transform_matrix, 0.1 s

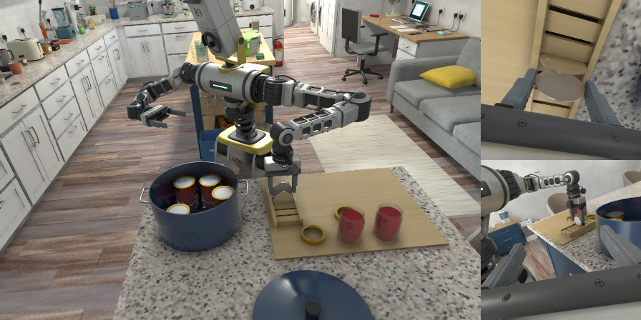R 297 -91 1130, -16 99 0, 99 16 1, 104. L 282 402 985, 0 1 -100, 68 -73 0, 66. Base. Camera 1036 888 1664, -64 -56 -53, -63 78 -7
right matrix: -0.011 0.986 -0.164 0.297 -0.004 0.164 0.986 -0.091 1.000 0.012 0.002 1.130; gripper: 0.104
left matrix: 0.735 0.678 0.000 0.282 0.678 -0.735 0.006 0.402 0.004 -0.004 -1.000 0.985; gripper: 0.066
base: 0.000 0.000 0.000

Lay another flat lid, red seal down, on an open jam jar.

right matrix: -0.011 0.986 -0.164 0.298 -0.003 0.164 0.986 -0.091 1.000 0.011 0.001 1.130
left matrix: 0.736 0.678 -0.001 0.282 0.678 -0.736 0.003 0.402 0.002 -0.003 -1.000 1.006; gripper: 0.062
